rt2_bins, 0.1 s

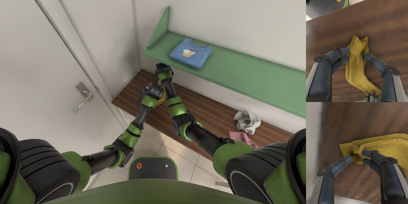R 698 -60 835, 0 0 -100, -100 5 0, 24, tips 0 -21 145, 12 20 146, -12 20 146. L 504 36 843, 0 -1 -100, 78 62 0, 34, tips 0 26 145, 12 -25 146, -12 -25 146. Base. Camera 103 0 1531, 52 0 -85, 0 -100 0

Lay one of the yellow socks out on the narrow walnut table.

0 127 129 128 128 128 128 220 128 128 128 128 128 128 128 128 128 129 134 134 128 125 126 186 128 128 128 128 128 128 128 128 128 128 128 128
